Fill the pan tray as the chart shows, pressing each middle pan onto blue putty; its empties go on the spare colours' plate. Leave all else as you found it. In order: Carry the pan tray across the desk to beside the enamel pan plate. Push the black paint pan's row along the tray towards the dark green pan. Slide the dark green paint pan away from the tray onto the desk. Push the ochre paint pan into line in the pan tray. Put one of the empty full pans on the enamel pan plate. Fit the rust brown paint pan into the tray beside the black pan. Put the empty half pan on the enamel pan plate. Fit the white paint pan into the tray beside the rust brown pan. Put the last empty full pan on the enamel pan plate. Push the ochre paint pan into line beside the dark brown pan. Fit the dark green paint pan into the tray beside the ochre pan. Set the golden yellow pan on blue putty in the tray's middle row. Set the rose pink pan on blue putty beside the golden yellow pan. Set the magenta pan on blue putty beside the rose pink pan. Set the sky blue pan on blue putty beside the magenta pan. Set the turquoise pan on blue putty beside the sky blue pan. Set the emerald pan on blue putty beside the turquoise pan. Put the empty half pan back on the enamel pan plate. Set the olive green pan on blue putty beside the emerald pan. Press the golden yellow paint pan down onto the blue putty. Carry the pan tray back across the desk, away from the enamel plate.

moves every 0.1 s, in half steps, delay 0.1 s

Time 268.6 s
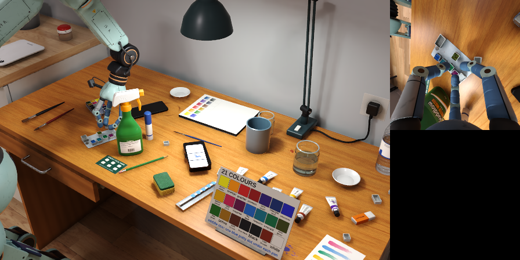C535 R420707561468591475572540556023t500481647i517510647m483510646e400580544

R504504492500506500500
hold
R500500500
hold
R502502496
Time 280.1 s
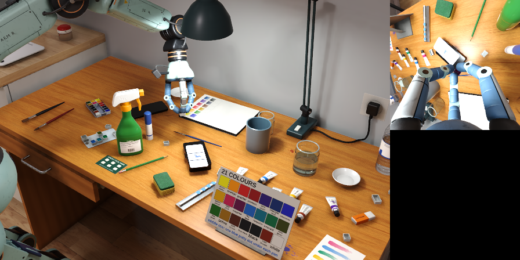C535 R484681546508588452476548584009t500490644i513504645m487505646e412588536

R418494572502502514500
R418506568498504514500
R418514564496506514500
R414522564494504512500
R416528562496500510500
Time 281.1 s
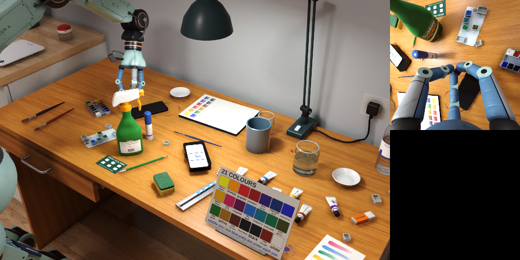C535 R438689582493587450465544582009t500490644i513504645m487505646e395590556

R418538560502484504500
R418538560502484504500
R418538560504484502500
R424536556504484502500
R434532548504484502500
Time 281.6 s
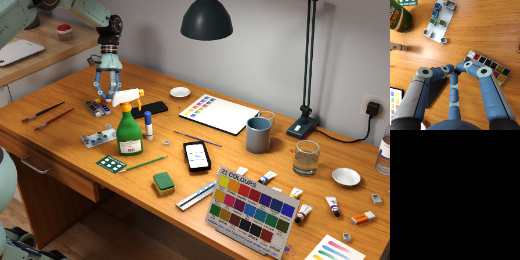C535 R415700599499587451452542577009t500490644i513504645m487505646e383595567

R448526538502488502500
R464518526502492502500
R482510514
hold
hold
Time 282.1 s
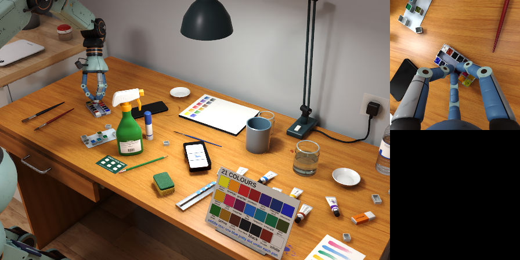C535 R402706608502588452444540572009t500490644i513504645m487505646e376600572

hold
hold
hold
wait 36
R500508500500498500500
R500516498
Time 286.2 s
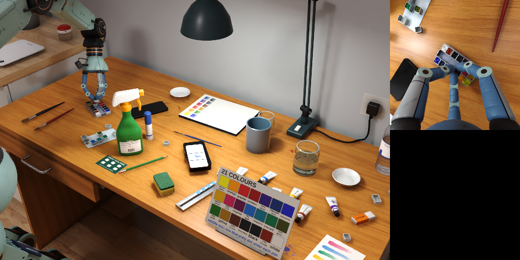C535 R403706608502588453444540572009t500490644i513504645m487505646e376600572

R500516498
R500510500502500498500
R500506500506500492500
R498504500510500486500
R494504498512500480500
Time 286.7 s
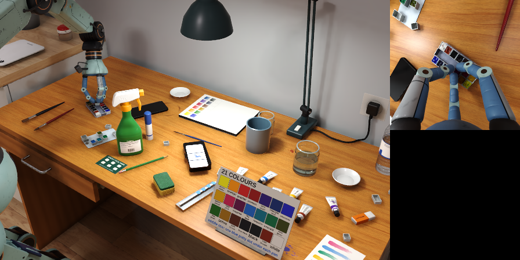C535 R403709608506589455445540573009t500490644i513504645m487505646e375600572

R492504498516500476500
R492504498512500482500
R494502500506500492500
R498504502504500494500
R498504500504500494500
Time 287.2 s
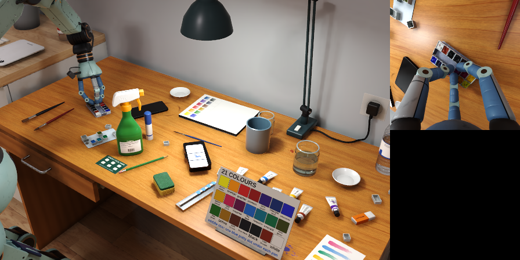C535 R401710608519591464451541577009t500490644i513504645m487505646e371592571

hold
R498502500
R500502500
hold
hold
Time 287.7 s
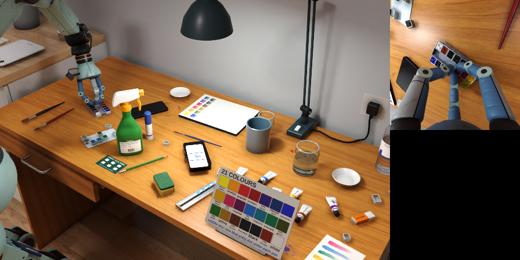C535 R401711608521591466452540578009t500490644i513504645m487505646e370592571

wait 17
Ri494500498
Rt500497501i498502500m503501499
R502500498t500493502i502504501m498504500
Rt500491502i504505501m496505501
Ri505505501m496505501
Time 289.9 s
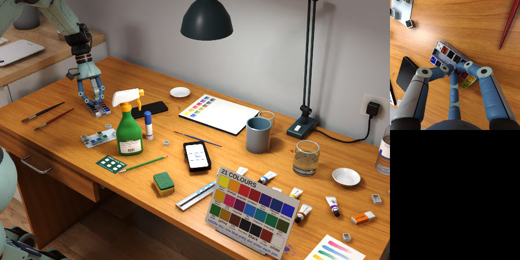C535 R401711608521591466452540578011t500487645i513506646m487506646e370592571

Ri505505501m496504501
Ri505504501m495504501
Ri505504502m496504502
Rm496504502
Ri504504502
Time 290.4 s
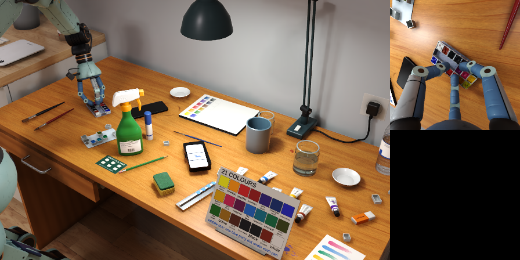C535 R401711608521591466452540578021t500480647i516509645m484509645e370591571

R500498500i504504502
R500492500m496504502
R500486494500504500500m497503502
R502480478500516500500i499500500m501499500
R506478460500530500500i498498499
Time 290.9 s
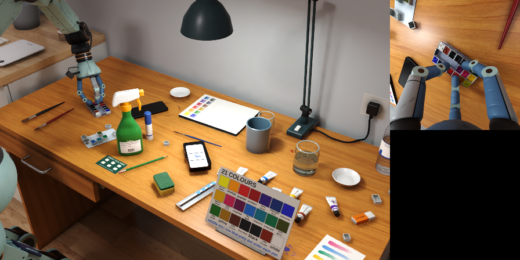C535 R401709607521591465453540578028t500480647i520513647m480513648e370590570

R508476444498544500500i497497499m503497499
R510476432498552500500
R512480422500556500500
R512486418500558500500
R512490414500560500500
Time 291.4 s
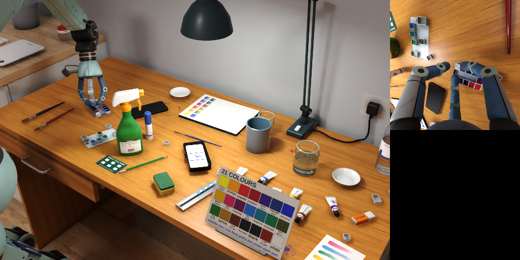C535 R403703591505591460488540591024t500480647i517510647m483510647e376581563

R512496414500562500500
R512502414498560502500
R512508416498558502500
R512514418500558500500
R510518420500558500500
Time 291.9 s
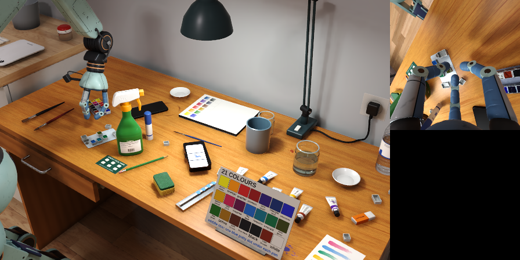C535 R406702567482591463539541582023t500480647i517510647m483510647e387574551

R510520430500552500500
R508520444500542500500
R506518460498530500500
R504512474498520500500
R502506488
